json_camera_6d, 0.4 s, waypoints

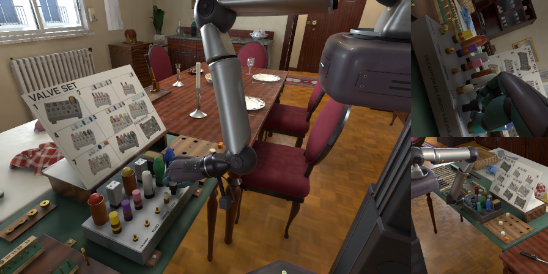R -95 143 685, -37 48 80, -93 -20 -32, 10, tips 14 28 124, 15 64 125, 7 44 70, -9 40 62, -21 40 55. Base. Camera 558, 2 -87 -49
{"arm": {"position": [-0.095, 0.143, 0.685], "rotation": [-0.009, 0.856, -0.516, -0.928, -0.200, -0.316], "gripper": 0.010, "thumb": [0.014, 0.028, 0.124], "index": [0.015, 0.064, 0.125], "middle": [0.007, 0.044, 0.070], "ring": [-0.009, 0.040, 0.062], "little": [-0.021, 0.040, 0.055]}, "base": [0.000, 0.000, 0.000]}

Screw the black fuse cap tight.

{"arm": {"position": [-0.098, 0.143, 0.684], "rotation": [-0.684, 0.691, -0.233, -0.716, -0.577, 0.393], "gripper": 0.000, "thumb": [0.017, 0.044, 0.120], "index": [0.017, 0.050, 0.121], "middle": [0.007, 0.044, 0.066], "ring": [-0.010, 0.041, 0.058], "little": [-0.021, 0.040, 0.053]}, "base": [0.000, 0.000, 0.000]}
